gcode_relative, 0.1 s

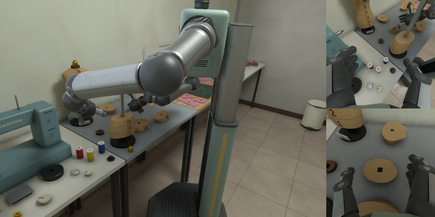R 442 -202 75, 71 -34 -62, -39 -92 6, 126, tips 0 -74 145, 23 72 146, 0 72 147, -23 72 147. L 504 225 261, 17 -79 -59, -99 -15 -8, 111, tips 0 65 145, 23 -63 147, 0 -64 146, -23 -64 147. Base. Camera 167 1042 674, 2 -91 -41, -100 -5 5

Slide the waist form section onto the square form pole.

T1 G91 G1 X2.2 Y-1.0 Z-3.3
T2 G91 G1 X0.0 Y0.0 Z0.0 A0.0 B0.0 C0.0 S111.1
